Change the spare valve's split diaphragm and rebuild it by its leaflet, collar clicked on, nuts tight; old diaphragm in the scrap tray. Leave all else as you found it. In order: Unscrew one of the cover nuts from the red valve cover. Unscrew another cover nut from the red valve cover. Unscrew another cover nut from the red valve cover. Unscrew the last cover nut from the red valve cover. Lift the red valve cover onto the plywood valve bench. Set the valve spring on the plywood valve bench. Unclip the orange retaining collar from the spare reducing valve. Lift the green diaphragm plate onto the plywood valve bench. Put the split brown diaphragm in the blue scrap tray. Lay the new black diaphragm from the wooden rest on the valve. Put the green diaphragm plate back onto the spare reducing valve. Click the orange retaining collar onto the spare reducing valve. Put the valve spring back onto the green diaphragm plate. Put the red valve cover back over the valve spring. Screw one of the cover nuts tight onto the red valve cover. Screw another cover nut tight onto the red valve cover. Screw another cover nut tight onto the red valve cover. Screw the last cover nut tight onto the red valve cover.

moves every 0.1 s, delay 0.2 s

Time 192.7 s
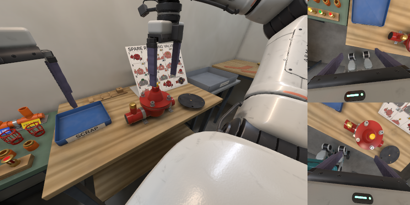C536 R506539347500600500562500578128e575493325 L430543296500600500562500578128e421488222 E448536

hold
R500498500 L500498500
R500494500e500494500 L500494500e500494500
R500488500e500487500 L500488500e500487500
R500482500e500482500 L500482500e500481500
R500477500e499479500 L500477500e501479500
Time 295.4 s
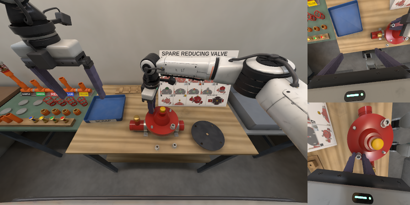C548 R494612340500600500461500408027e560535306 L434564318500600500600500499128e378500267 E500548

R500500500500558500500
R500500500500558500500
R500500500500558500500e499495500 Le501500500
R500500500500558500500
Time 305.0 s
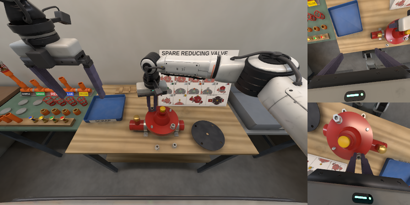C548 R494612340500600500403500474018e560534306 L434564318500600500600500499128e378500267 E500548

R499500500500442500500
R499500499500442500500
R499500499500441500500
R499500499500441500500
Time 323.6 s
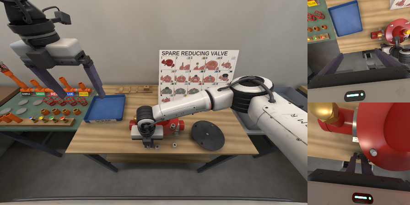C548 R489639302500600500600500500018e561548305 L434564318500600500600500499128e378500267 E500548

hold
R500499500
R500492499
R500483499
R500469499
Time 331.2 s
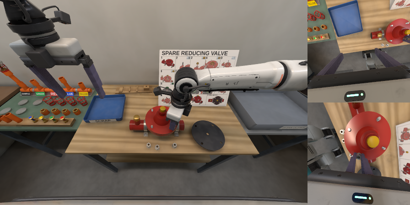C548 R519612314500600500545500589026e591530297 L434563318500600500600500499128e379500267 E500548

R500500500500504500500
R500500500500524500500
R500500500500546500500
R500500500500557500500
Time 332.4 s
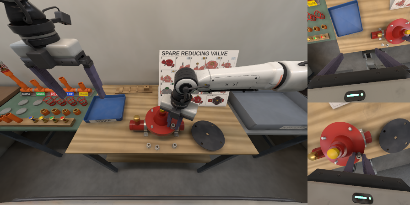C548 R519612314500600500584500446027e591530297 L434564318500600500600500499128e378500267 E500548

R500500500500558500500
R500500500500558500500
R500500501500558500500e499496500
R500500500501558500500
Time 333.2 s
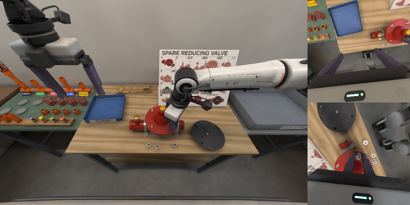C548 R519612314500600500432500426027e591529297 L434563318500600500600500499128e379500267 E500548

R500500500500558500500e500498500
R500500500500558500500
R500500500500558500500
R500500500500558500500
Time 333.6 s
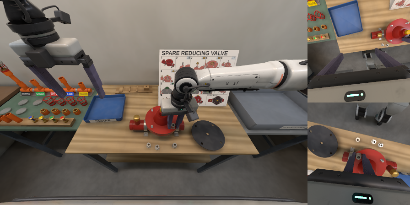C548 R519612314500600500400500504027e591529297 L434563318500600500600500499128e379500267 E500548

R500500500500554500500
R500500500500534500500e499496500
R500500500500513500500
hold
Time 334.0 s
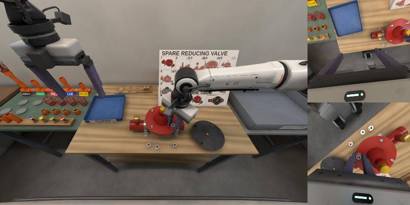C548 R519612315500600500437500578027e591530297 L434564318500600500600500499128e378500267 E500548

hold
R500500500500499500473
hold
hold
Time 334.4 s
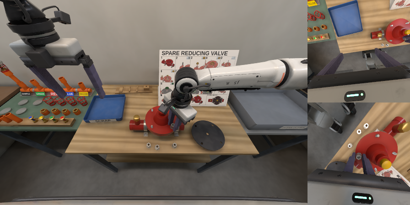C548 R519612314500600500446500584027e591528297 L434563318500600500600500499128e378500267 E500548

hold
hold
hold
R500500500500496500500
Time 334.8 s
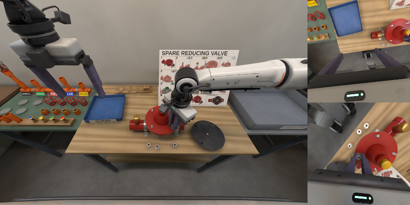C548 R519612315500600500446500584018e591528297 L434563318500600500600500499128e378500267 E500548

R500500500500476500500
R500500500500454500500
R500500500500444500500
R500500500500442500500
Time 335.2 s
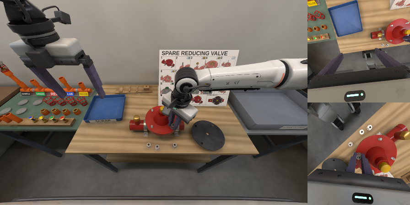C548 R519612315500600500427500568018e591529297 L434563318500600500600500499128e378500267 E500548

R500500500500442500500
R500500500500442500500e500498500
R500500500500442500500
R500500500500442500500
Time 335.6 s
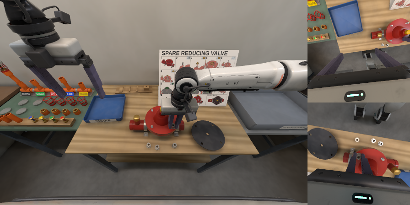C548 R519612315500600500400500500018e591530297 L434563318500600500600500499128e378500267 E500548

R500500500500442500500
R500500500500441500500
R499500500500441500500e500497500
R499500500500442500500
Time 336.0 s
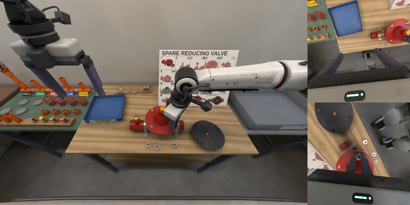C548 R519612315500600500436500423018e591530297 L434564318500600500600500499128e378500267 E500548

R499500500500442500500
R499500499500442500500
R499500499500442500500
R499500499500441500500e500498500
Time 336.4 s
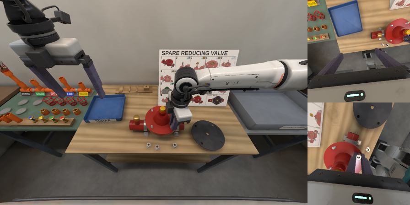C548 R519611315500600500528500404018e591529297 L434563318500600500600500499128e378500267 E500548

R499500499500441500500
R499500499500442500500
R500500499500442500500
R500500499500441500500
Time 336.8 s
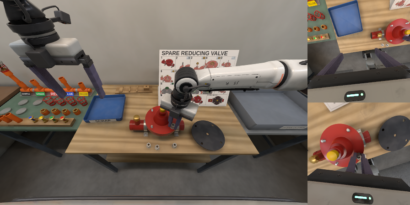C548 R519611315500600500592500460018e591529297 L434563318500600500600500499128e378500267 E500548

R500500499500441500500e500500500
R500500499500442500500
R500500499500442500500
R500500499500446500500
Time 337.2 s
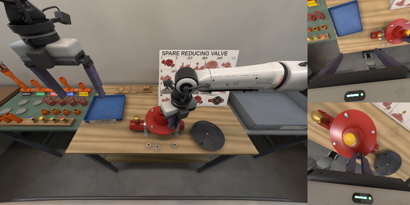C548 R519612315500600500594500535018e591530297 L434564318500600500600500499128e379500267 E500548

R500500499500466500500
R500500499500487500500
hold
hold
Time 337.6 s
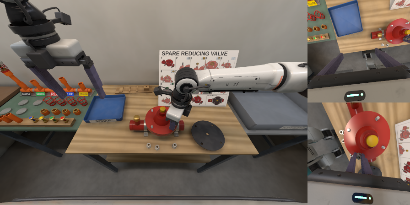C548 R519612315500600500547500589018e591531297 L434564318500600500600500499128e378500267 E500548

R500500499500501500510
R500500499500501500509
hold
hold
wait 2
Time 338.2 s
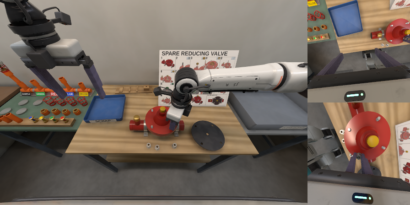C548 R519612314500600500546500589028e591531297 L434564318500600500600500499128e378500267 E500548

R500500501500504500500
R500500500500524500500e499495500
R500500500500546500500
R500499500500556500500
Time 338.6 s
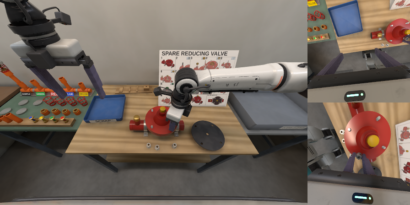C548 R519612314500600500548500588027e591531297 L434564318500600500600500499128e378500267 E500548

R500500500500558500500
R500500500500558500500
R500500500500558500500
R500500500500559500500e500497500
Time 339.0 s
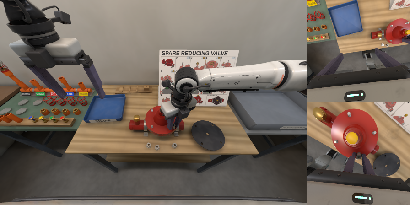C548 R519611314500600500595500530027e591530297 L434564318500600500600500499128e378500267 E500548

R500500500500559500500
R500500501500558501500
R500500500500558501500
R500500500500558500500e500498500
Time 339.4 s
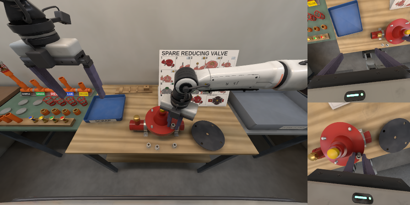C548 R519611314501600500584500446027e591530298 L434564318500600500600500499128e378500267 E500548

R500500500500558500500
R500500500500558500500
R500500500500558500500
R500500500500558500500e500499500
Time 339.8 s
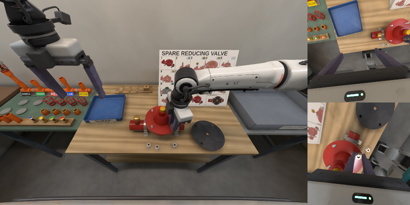C548 R519612315500600500513500401027e591530297 L434564318500600500600500499128e379500267 E500548

R500500500500559500500
R500500500500559500500
R500500500500558500500e499496500
R500500500500558500500
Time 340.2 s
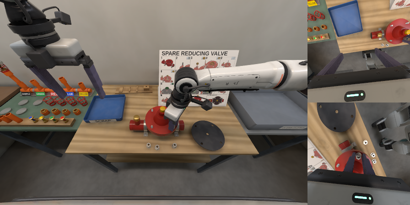C548 R519612314500600500432500426027e591530297 L434564318500600500600500499128e378500267 E500548

R500500500500558500500
R500500500500558500500
R500500500500558500500
R500500500500558500500
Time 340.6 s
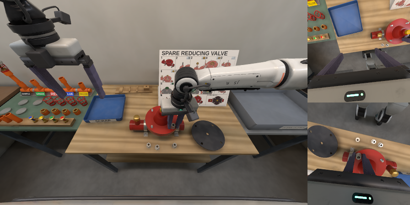C548 R519611314500600500400500504027e591529297 L434564318500600500600500499128e379500267 E500548

R500500500500554500500
R500500500500534499500e498498501
R500500500500513499500
hold
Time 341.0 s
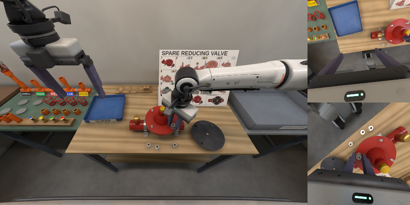C548 R519611314500600500437500578027e591529297 L434564318500600500600500499128e378500267 E500548

hold
R500500500500499500473
hold
hold
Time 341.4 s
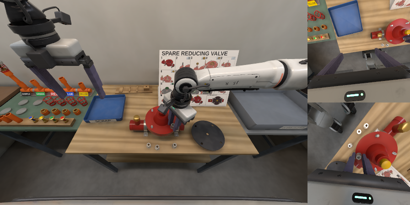C548 R519612314500600500447500585027e590529298 L434564318500600500600500499128e378500267 E500548

hold
hold
hold
R500500500500496500500
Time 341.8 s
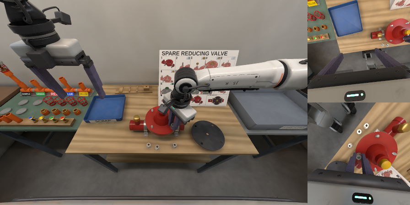C548 R519612314500600500446500584021e590529298 L434564318500600500600500499128e378500267 E500548

R500500500500476500500
R500500500500454500500
R500500500500444500500e500499500
R500500500500442500500
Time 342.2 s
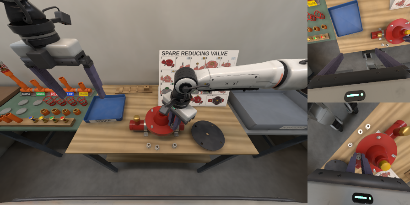C548 R519612314501600500434500575018e590529298 L434564318500600500600500499128e378500267 E500548

R500500500500442500500
R500500500499442500500
R500500500499442500500
R500500500500441500500e499499500
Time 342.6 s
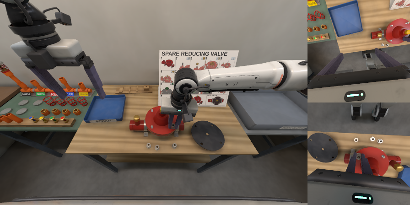C548 R519612314500600500400500500018e591530297 L434564318500600500600500499128e378500267 E500548

R499500500500441500500
R499500500500442500500
R499500500500442500500
R499500500500441500500e500499500
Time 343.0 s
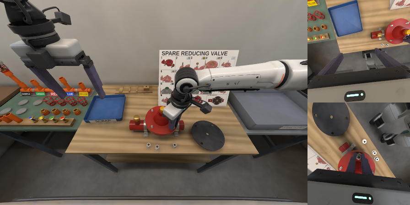C548 R519611314500600500436500423018e591529297 L434564318500600500600500499128e378500267 E500548

R499500500500441500500
R499500499500442500500
R499500499500442500500
R499500499500441499500
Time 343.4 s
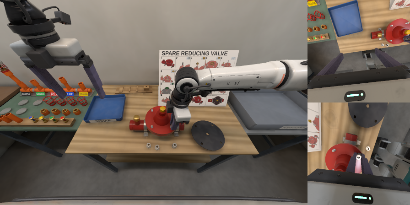C548 R519611315500600500518500402018e591530297 L434564318500600500600500499128e378500267 E500548

R499500499500441500500e497499501
R499500499500442500500
R499500499500442500500
R500500499500441500500
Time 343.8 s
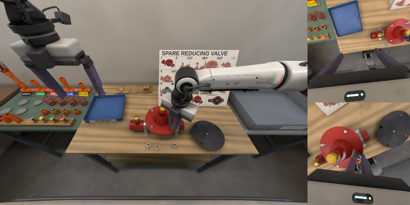C548 R519611315500600500587500450018e591530297 L434564318500600500600500499128e378500267 E500548

R500500499500441500500
R500500499500442500500e500498500
R500500499500442500500
R500500499500445500500
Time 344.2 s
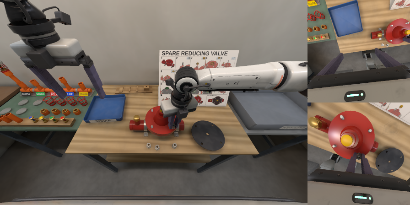C548 R519611315500600500594500535018e591531297 L434564318500600500600500499128e379500267 E500548

R500500499500466500500
R500500499500488500500
hold
hold
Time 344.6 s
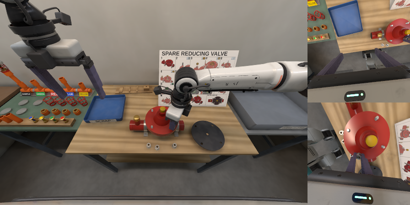C548 R519612315500600500547500588018e591531297 L434564318500600500600500499128e378500267 E500548

R501500499500500500510
R501500499500500500509
hold
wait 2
R500500500
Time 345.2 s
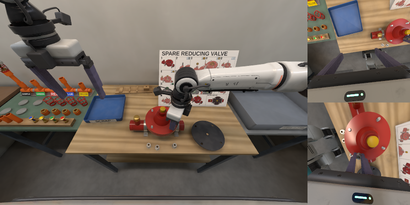C548 R519612315500600500545500589018e591531297 L434564318500600500600500499128e378500267 E500548

R499500501500504500500
R499500500500524500500
R500500500500546500500e499497500
R501500500500557500500
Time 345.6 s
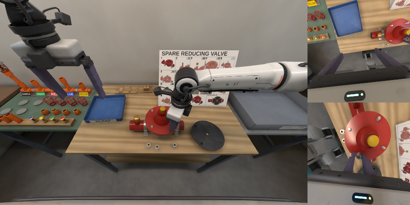C548 R519612314500600500547500588027e591531297 L434564318500600500600500499128e378500267 E500548

R500500500500558500500
R500500500500558500500
R500500500500558500500
R500500500500558500500e500498500
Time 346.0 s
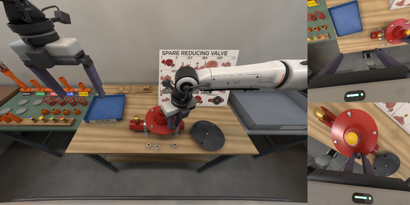C548 R519611314500600500595500531027e591530297 L434563318500600500600500499128e378500267 E500548

R500500500500558500500
R500500500500559500500
R500500500500559500500
R500500501500558500500e500499500
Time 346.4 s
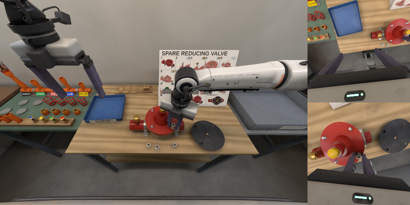C548 R519611314500600500585500447027e591530297 L434564318500600500600500499128e378500267 E500548

R500500500500558500500
R500500500500558500500
R500500500500558500500e499496500
R500500500500558500500
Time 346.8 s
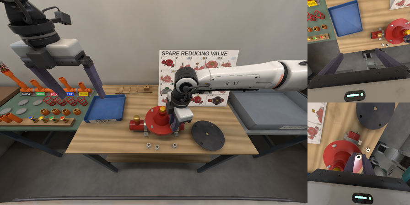C548 R519611314500600500514500401027e591530297 L434564318500600500600500499128e378500267 E500548

R500500500500558500500
R500500500500559500500
R500500500500559500500
R500500500500558500500
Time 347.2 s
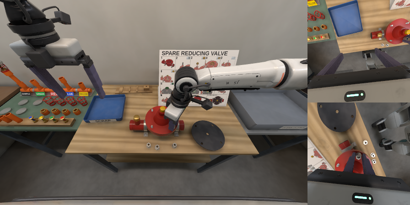C548 R519611314500600500442500419027e591529297 L434564318500600500600500499128e378500267 E500548

R500500500500558500500
R500500500500558499500e500495500
R500500500500558499500
R500500500500558500500
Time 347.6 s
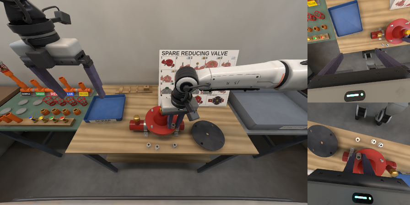C548 R519611315500600500400500504027e591530297 L434564318500600500600500499128e378500267 E500548

R500500500500554500500
R500500500500534500500
R500500500500513500500
R500500500
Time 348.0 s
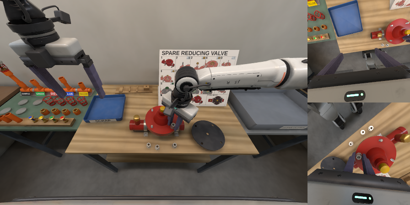C548 R519611314500600500437500577027e591528297 L434563318500600500600500499128e378500267 E500548

hold
R500500500500499500473
hold
hold
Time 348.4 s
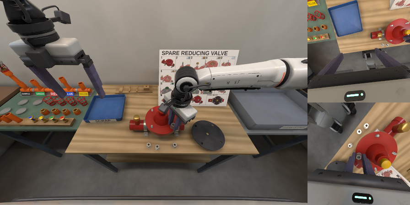C548 R519611315500600500446500584027e591528297 L434563318500600500600500499128e378500267 E500548

hold
hold
hold
R500500500500496500500
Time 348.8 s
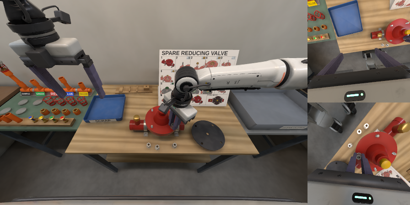C548 R519611315500600500446500584018e591528297 L434563318500600500600500499128e379500267 E500548

R500500500500476500500
R500500500500454500500
R500500500500444500500e500497500
R500500500500442500500
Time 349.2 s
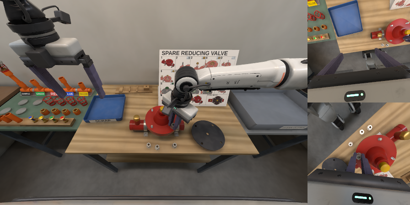C548 R519611315500600500427500568018e591529297 L434563318500600500600500499128e378500267 E500548

R500500500500442500500
R500500500500442500500
R500500500500442500500
R500500500500442500500
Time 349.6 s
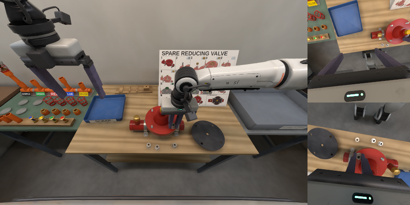C548 R519611315500600500400500499018e591529297 L434564318500600500600500499128e378500267 E500548

R500500500500442500500e500498500
R500500500500442500500
R500500500500441500500
R500500499500441500500
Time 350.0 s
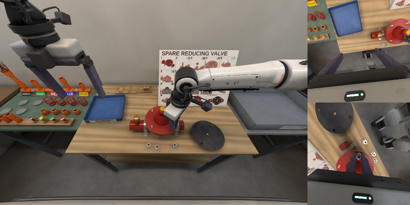C548 R519611315500600500436500423018e591529297 L434564318500600500600500499128e378500267 E500548

R500500499500442500500
R500500499500442500500
R500500499500442500500e499498500
R500500499500442500500
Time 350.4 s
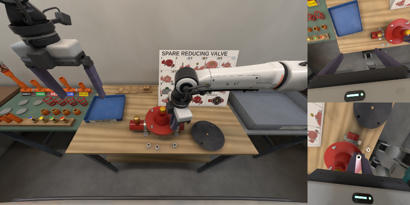C548 R519612315500600500528500404018e591530297 L434564318500600500600500499128e378500267 E500548

R500500499500441500500
R500500499500441500500
R500500499500442500500
R500500499500442500500e500499500
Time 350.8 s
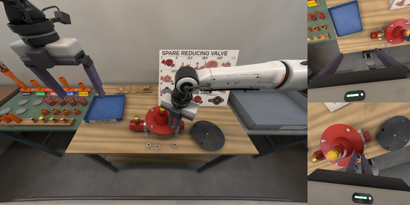C548 R519611315500600500592500460018e591530297 L434564318500600500600500499128e378500267 E500548

R500500499500442500500
R500500499500442500500
R500500499500442500500
R500500499500445500500
